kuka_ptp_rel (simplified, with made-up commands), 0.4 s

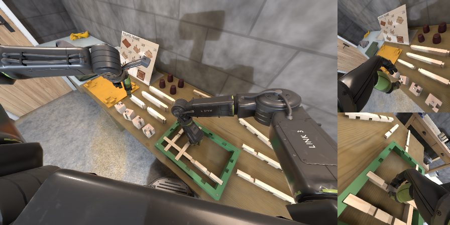R joints 83 8 -112 90 -85 97 21, 370 -61 34, 3 8 -100, -46 -88 -8, 13, tips 16 33 125, 22 61 126, 4 61 126, -10 40 67, -21 39 59. L joints 118 59 -111 128 66 -89 98, 440 264 254, 0 0 -100, -87 -50 0, 28, tips 15 -25 125, 23 -68 126, 6 -68 126, -10 -40 66, -22 -39 60. Torso joints 441. Base. Camera 96 16 602, 59 11 -80, 19 -98 0

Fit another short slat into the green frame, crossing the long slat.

R: PTP_REL {A1 0.29, A2 0.21, A3 0.18, A4 0.36, A5 0.20, A6 0.21, A7 0.08}
R: GRIP(22.2)
R: SET_thumb({thumb_x -0.5, thumb_y -22.8, thumb_z 4.3})
R: SET_index({index_x 0.3, index_y 14.3, index_z 2.3})
R: SET_middle({middle_x -0.5, middle_y 12.6, middle_z 2.4})
L: GRIP(27.8)
